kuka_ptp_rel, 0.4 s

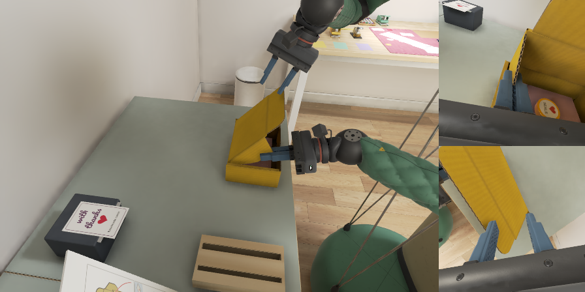R joints 27 33 -59 123 22 -94 -12, 584 -61 991, 36 4 -93, 91 -24 35, 42. L joints -9 19 -41 105 -67 -45 85, 585 65 852, 97 4 -24, 5 -100 6, 2. Torso joints 945. Base. Camera 637 595 1328, 10 -75 -65, -99 -14 2

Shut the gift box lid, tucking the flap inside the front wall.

R: PTP_REL {A1 4.99, A2 -2.58, A3 -2.66, A4 -4.70, A5 6.17, A6 -2.96, A7 -9.85}
R: GRIP(46.3)
L: PTP_REL {A1 -0.05, A2 0.02, A3 -0.01, A4 0.08, A5 -0.05, A6 -0.03, A7 0.00}
L: GRIP(0.2)
